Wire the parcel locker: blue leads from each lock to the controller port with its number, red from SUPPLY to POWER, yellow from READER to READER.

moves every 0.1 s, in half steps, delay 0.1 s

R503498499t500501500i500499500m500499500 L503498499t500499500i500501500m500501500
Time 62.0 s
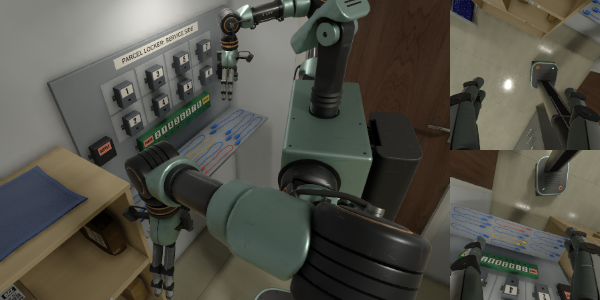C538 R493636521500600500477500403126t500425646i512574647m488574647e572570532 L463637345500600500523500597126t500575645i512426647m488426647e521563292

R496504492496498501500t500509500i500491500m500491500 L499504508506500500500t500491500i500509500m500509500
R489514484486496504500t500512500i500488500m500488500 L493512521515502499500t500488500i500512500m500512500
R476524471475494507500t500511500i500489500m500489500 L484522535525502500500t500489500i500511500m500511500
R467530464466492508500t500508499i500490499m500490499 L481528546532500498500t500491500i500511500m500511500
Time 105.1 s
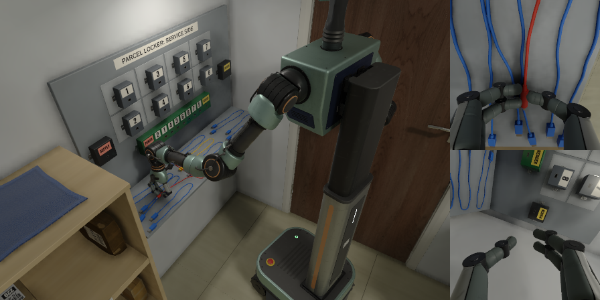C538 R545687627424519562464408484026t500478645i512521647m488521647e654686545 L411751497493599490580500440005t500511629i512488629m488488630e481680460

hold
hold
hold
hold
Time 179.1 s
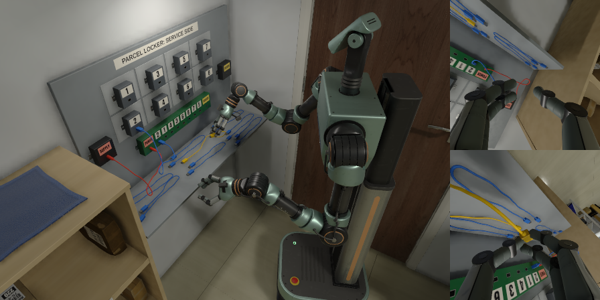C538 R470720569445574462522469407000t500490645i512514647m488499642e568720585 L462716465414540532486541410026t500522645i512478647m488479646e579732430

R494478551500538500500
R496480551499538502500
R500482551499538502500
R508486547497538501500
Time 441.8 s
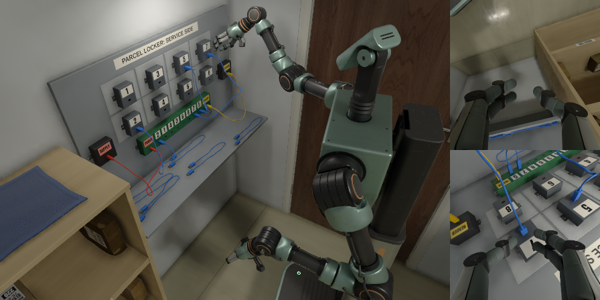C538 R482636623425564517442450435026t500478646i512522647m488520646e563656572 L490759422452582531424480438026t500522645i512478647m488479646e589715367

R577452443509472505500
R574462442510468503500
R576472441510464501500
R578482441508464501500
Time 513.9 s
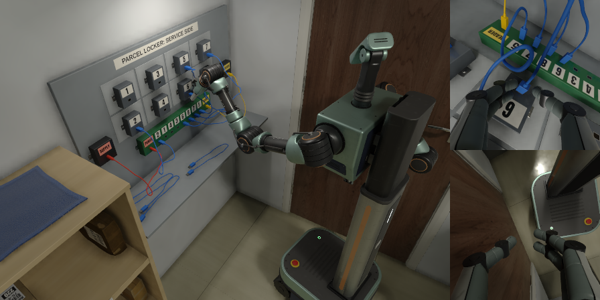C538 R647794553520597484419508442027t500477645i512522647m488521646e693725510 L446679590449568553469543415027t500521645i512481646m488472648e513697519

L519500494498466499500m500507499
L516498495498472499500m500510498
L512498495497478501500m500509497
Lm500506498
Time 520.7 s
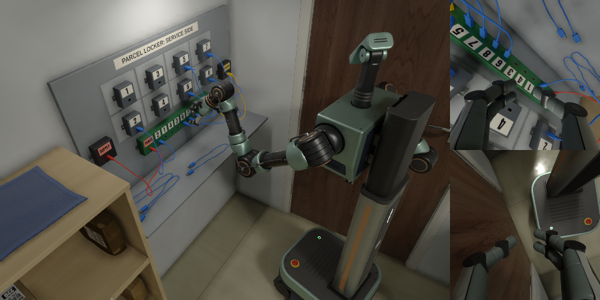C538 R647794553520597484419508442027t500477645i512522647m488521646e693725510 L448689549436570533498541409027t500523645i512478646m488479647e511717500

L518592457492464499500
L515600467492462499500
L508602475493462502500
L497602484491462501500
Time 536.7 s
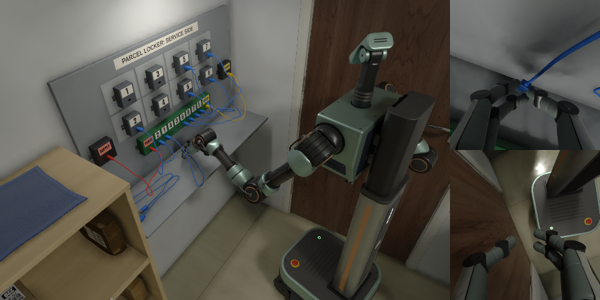C538 R647794553520597484419508442027t500477645i512522647m488521646e693725510 L434741559446569549457528414001t500510643i512485647m488499642e517731480

L560442439507484498500t500487494i500521491m500502498
L560444439509486497500t500484492i500524489m500505497
L560442439511488493500t500481490i500526487m500507496
L559446441509490490500t500478488i500529486m500509496
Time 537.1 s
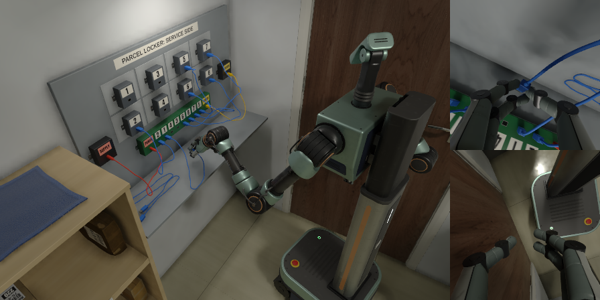C538 R647794553520597484419508442027t500477645i512522647m488521646e693725510 L445729547443567547467533412000t500509643i512485647m488501641e519735469

L550452449506494487500t500475485i500532483m500510494
L535466465504498487500t500473483i500534481m500512493
L519480481i500535481
L508492494t500476485i500534482m500510494
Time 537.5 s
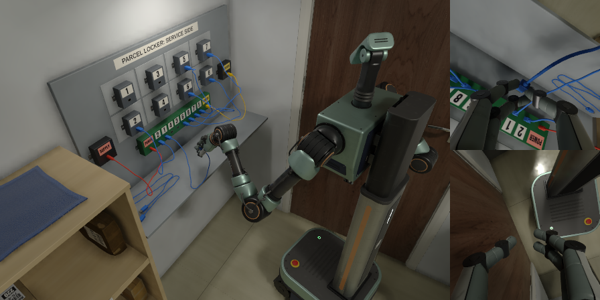C538 R647794553520597484419508442027t500477645i512522647m488521646e693725510 L454721538446569548473540412000t500508643i512484647m488503640e514731456

Lt500481490i500530485m500505497
Lt500487494i500526488m500501500
Lt500492497i500522491m500497502
R501492498e500492500 L501490498e499492502
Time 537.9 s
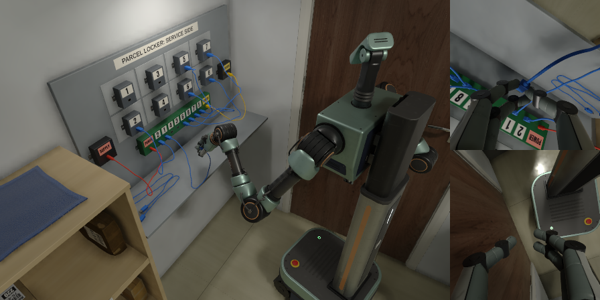C538 R647794553520597484419508442027t500477645i512522647m488521646e693725510 L455720537447570548473540412000t500509643i512484647m488502641e513731455

R500478500e500478500 L501478498t500490496e499478502
R502462501e500464500 L503462499e499464502
R502450501e502456501 L503450499e497456503
R503448499e502454501 L502444501e496454505
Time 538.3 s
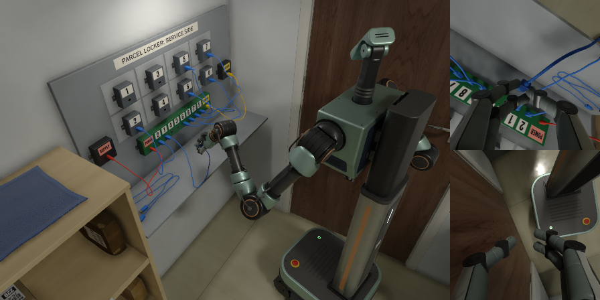C538 R647789553520597484419508442027t500477645i512522647m488521646e693721510 L455715537447570548473540412000t500510644i512485647m488501642e513727455

R503450499e502456501 L500448500e496454505
R503454499e500456500 L503452499e499456502
R502458501e500458500 L503458499e500458500
R500458500e500458500 L503456499e500458500
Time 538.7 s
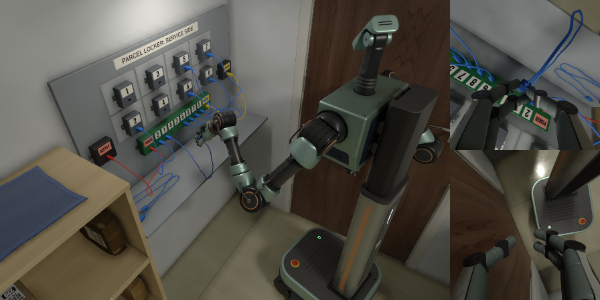C538 R647778553520597484419508442027t500477645i512522647m488521646e693712510 L455705537447570548473540412000t500510644i512485647m488501642e512717456

R500458500e498458499 L501458498e500458500
R501458498e500458500 L503456499e500458500
R503458499e500458500 L503456499e499458502
R503462499e500458500 L502460501e502460501
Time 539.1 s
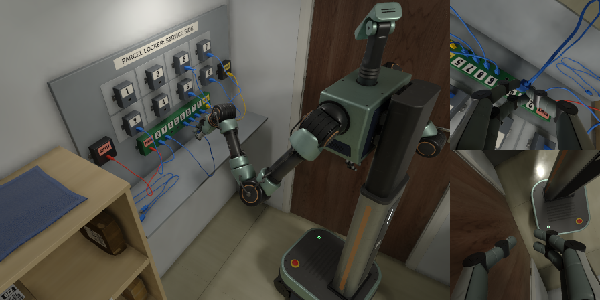C538 R647770553520597484419507442027t500477645i512522647m488521646e693703510 L454696537447570548473540412000t500510644i512485647m488501642e512708456

R502470501e496460499 L502470501e508462496
L503486499
hold
hold
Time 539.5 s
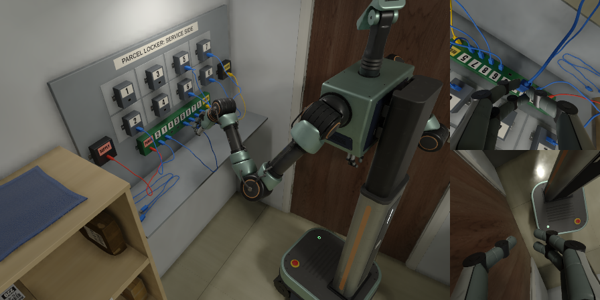C538 R647765553520597484419508442027t500477645i512522647m488521646e693696510 L455692537447570548473540412000t500510644i512485647m488501642e513701455

hold
hold
hold
hold
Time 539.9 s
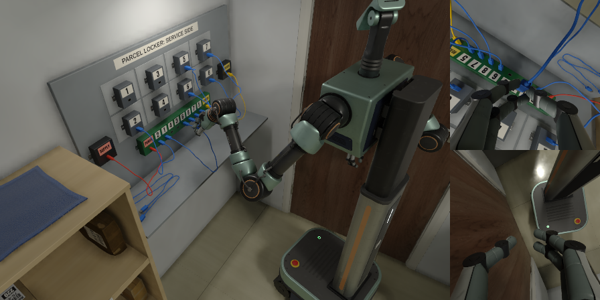C538 R647765554520597484419508442027t500477645i512522647m488521646e693696510 L454692537447570548473540412000t500510644i512485647m488501642e513702455

L492478485501498498500
L483456469
L474434451499496496500
L469424441500496494500
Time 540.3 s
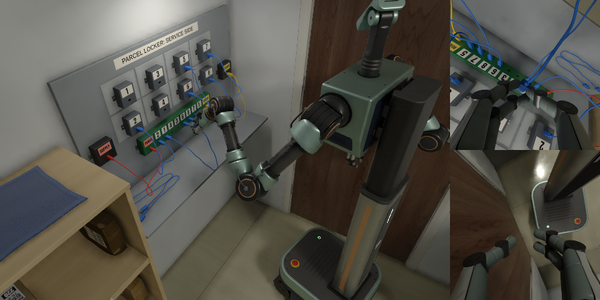C538 R647765554520597484419508442027t500477645i512522647m488521646e693696510 L452686534447570547475540412000t500510644i512485647m488501642e509697451

L464418436499494491500
L462418437497492489500
L459418438497492489500
L457420440499492491500
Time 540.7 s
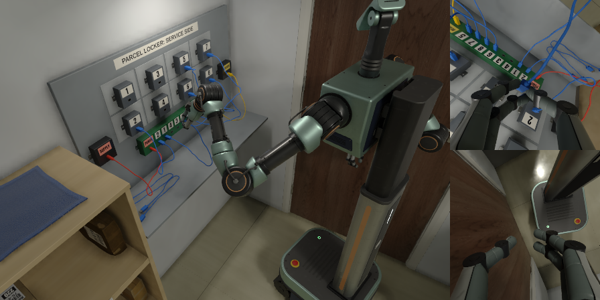C538 R647765553520597484419508442027t500477645i512522647m488521646e693696510 L444670521450574544482541410000t500510644i512485647m488501642e497678438

L454422441
L450422442502498501500
L444426446502500507500
L435432454503500511500
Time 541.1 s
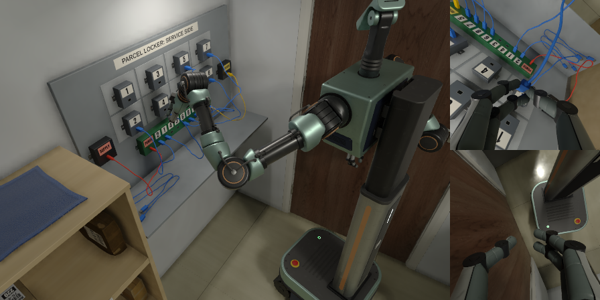C538 R647765553520597484419508442027t500477645i512522647m488521646e693696510 L434655509450575543485541410000t500510644i512485647m488501642e493663431

L420444474503500511500
L413458497503498509500
L419480524t500487494i500522490m500502499
L432494541499500504500t500484492i500525488m500504498
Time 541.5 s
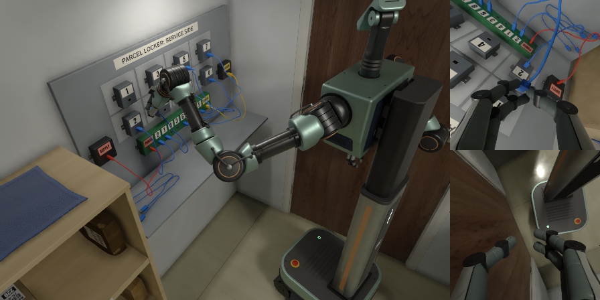C538 R647765553520597484419508442027t500477645i512522647m488521646e693696510 L417645504446571544483542411000t500510644i512485647m488501642e489661439

L455500542497502501500t500480489i500528486m500507496
L474498534t500477487i500530484m500508495
L484498524497500501500t500478488
L486498518t500484492i500526487m500502498
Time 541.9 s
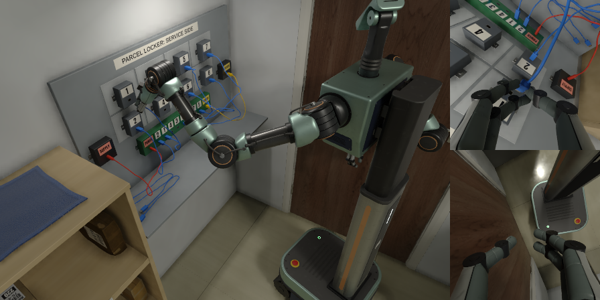C538 R647765554520597484419508442027t500477645i512522647m488521646e693696510 L407645512446572544482541411000t500509644i512485647m488503640e486661457

L489498515t500491496i500522490m500498501
L494498513
L499498508
hold
